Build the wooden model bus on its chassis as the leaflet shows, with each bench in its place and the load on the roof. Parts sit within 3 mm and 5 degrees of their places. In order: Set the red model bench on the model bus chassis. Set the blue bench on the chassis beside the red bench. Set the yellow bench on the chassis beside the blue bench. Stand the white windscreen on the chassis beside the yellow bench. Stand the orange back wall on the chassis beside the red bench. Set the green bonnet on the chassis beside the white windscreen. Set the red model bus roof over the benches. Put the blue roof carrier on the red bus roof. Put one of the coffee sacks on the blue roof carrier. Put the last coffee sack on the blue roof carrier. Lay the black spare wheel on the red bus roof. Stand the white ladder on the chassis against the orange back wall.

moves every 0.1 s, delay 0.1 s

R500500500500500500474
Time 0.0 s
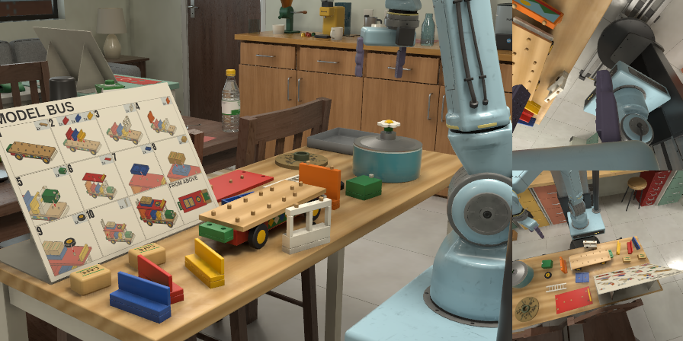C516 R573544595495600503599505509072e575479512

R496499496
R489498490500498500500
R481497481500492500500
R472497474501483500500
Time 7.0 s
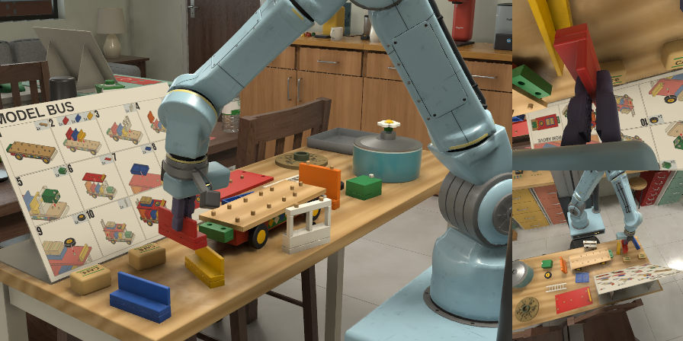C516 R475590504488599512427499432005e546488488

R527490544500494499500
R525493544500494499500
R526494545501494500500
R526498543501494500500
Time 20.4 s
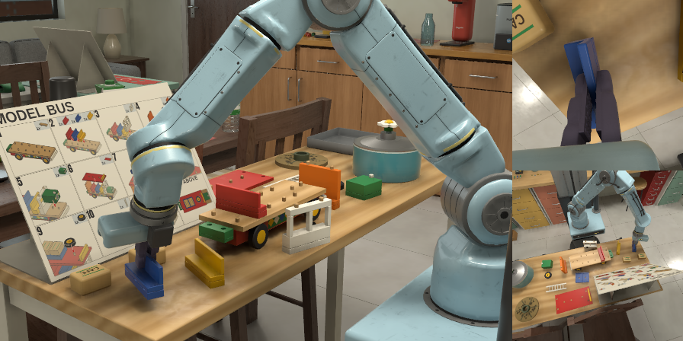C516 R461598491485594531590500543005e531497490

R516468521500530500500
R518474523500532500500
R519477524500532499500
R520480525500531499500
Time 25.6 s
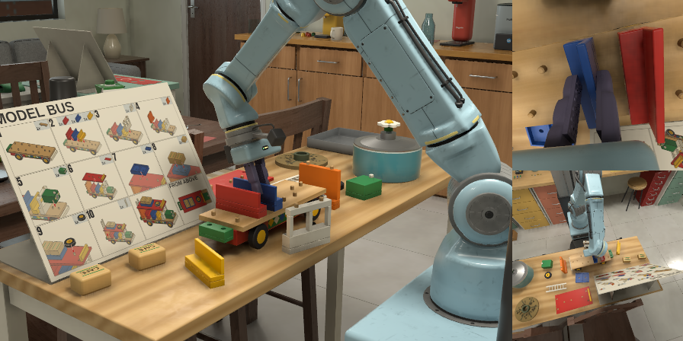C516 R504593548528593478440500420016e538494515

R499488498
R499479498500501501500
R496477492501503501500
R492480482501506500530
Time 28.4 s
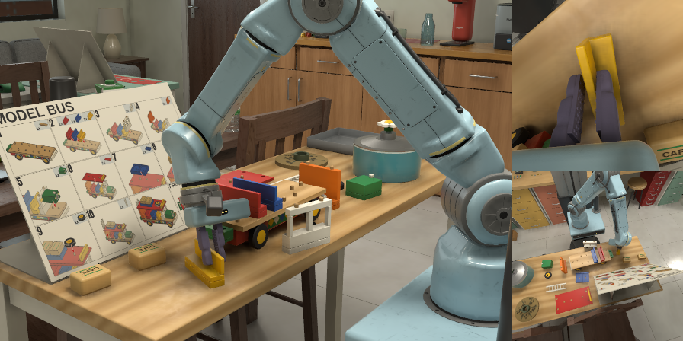C516 R485608502516594471413500451013e528500495

hold
R500500500500500500487
hold
hold
hold
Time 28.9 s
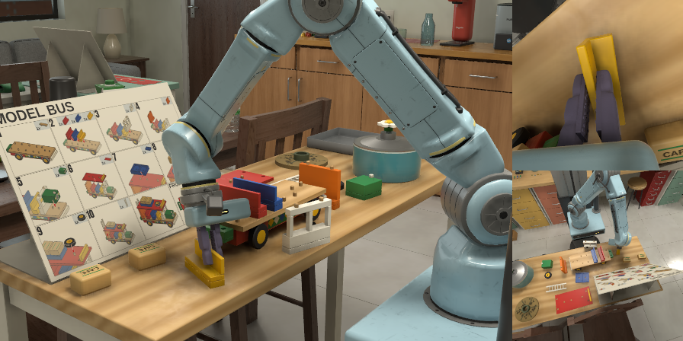C516 R485608502516594471413500450006e528500495

hold
hold
hold
hold
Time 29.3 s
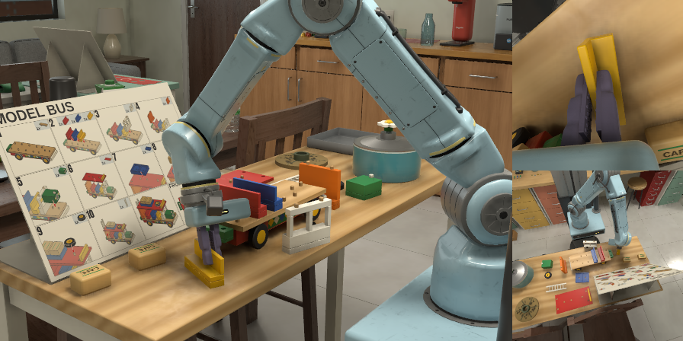C516 R485608502517594471413500450005e528500495

R500491500
R501480501500502500500
R502467504500508500500
R502458509500515500500
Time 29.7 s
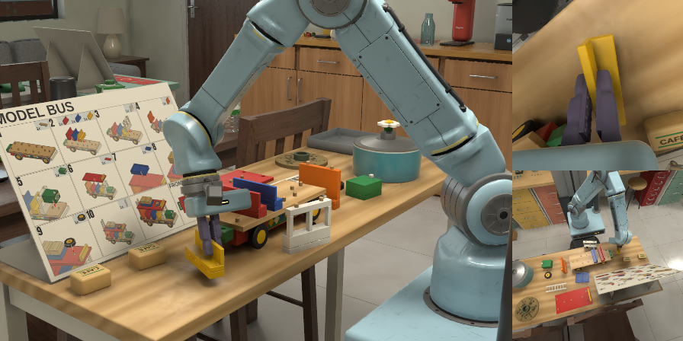C516 R485600503515594470411500455005e533496495

R504457514500523500500
R506462519500529500500
R507470521499531500500
R508475523499531500500
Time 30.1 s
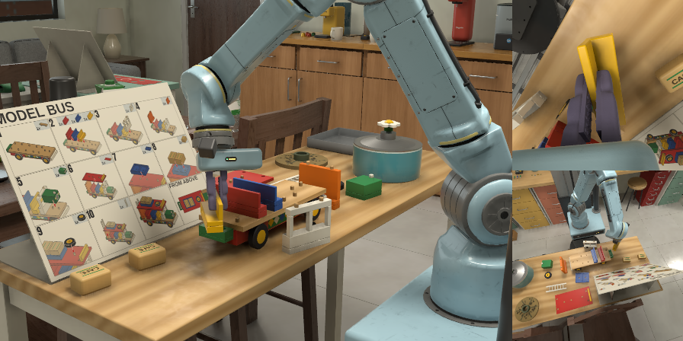C516 R487585509504594467401500488005e543489496

R508480524500531500500e521490500
R508482525500531500500
R508485525500531500500
R508487527500531500500
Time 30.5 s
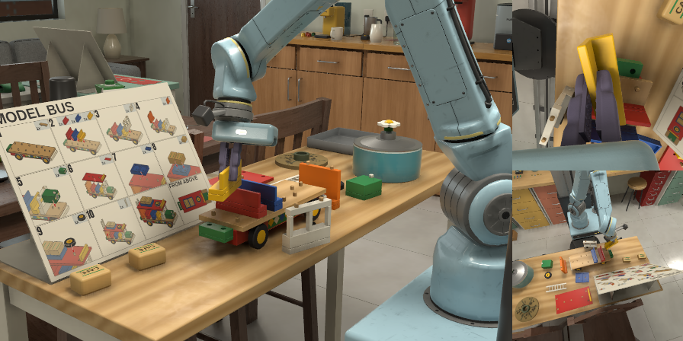C516 R491575521487594469408500540005e555484498

R509490526500530500500
R509491526501531500500
R509493527501531500500
R509495527500530500500
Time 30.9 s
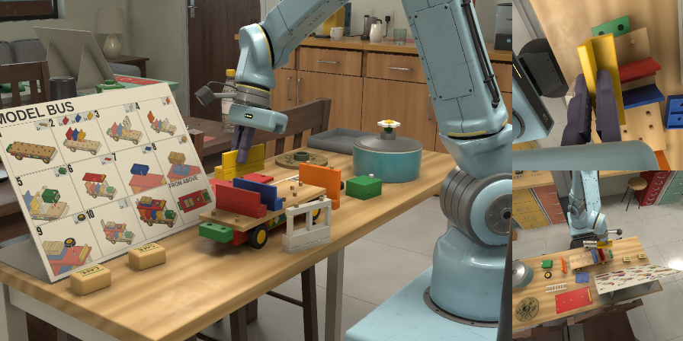C516 R494571533474594479437500577005e561481498

R509497527500530500500
R510499527500531500500
R510501527500531500500
R510502527501531500500e497500495
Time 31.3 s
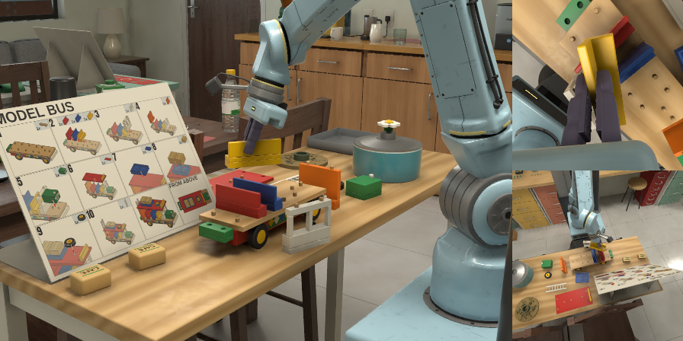C516 R498571543468594490473501596005e564481499

R510505526501530500500e492502493
R510509525500531500500
R510512525500531500500
R510516524501531500500
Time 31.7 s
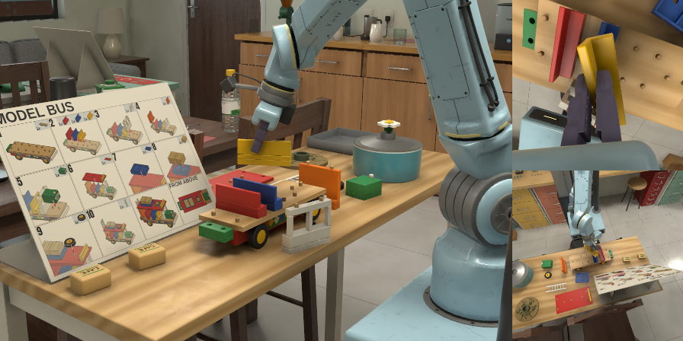C516 R502574555468594506519500598005e561481496

R509523521501530500500
R507527518501527500500
R505526511500518500500
R503521505500507500500
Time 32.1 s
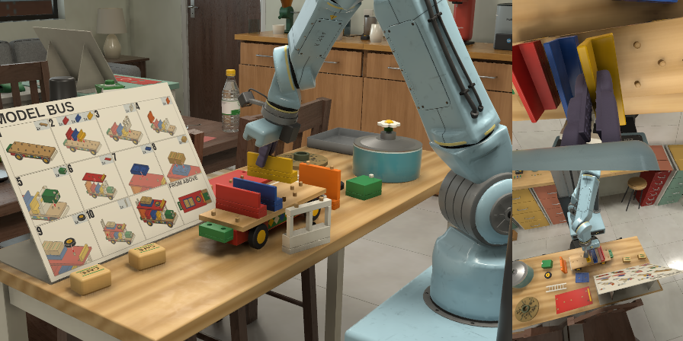C516 R506585564474594520559500580005e546488494

R501512501500502500500
hold
hold
hold
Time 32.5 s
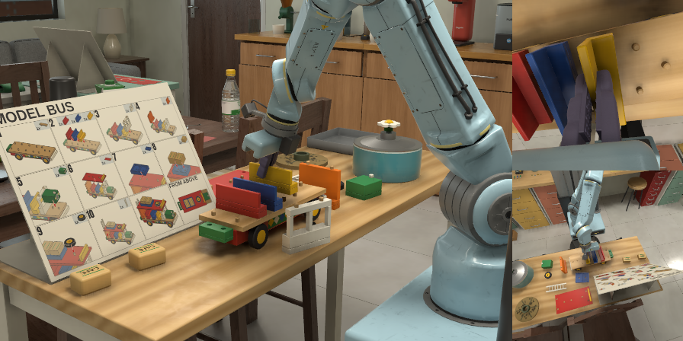C516 R506588564474594520561500579005e544489495

R500500500
R500502500
R499504500500499500500
R499505500
R499506500
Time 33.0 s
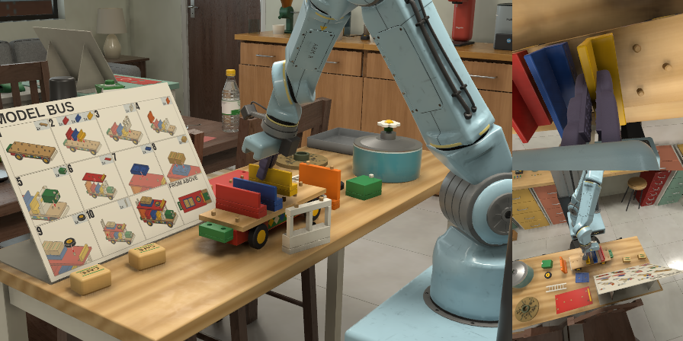C516 R506589564474594520560500580005e543489495

R500506499
R500506500
R500505500
R500505500
